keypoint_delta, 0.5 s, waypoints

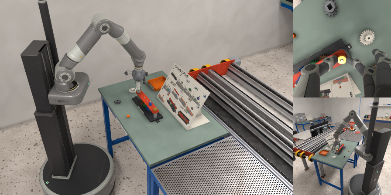R -56 1255 1771, 0 100 0, 9 0 100, 23, tips 0 -25 175, 30 97 176, 0 21 177, -30 94 176. Base. Camera 1352, 0 60 80, 100 0 0

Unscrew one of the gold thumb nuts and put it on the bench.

R500500499527499530472499473t500513495i500500500m500480492r500500500 B500500500
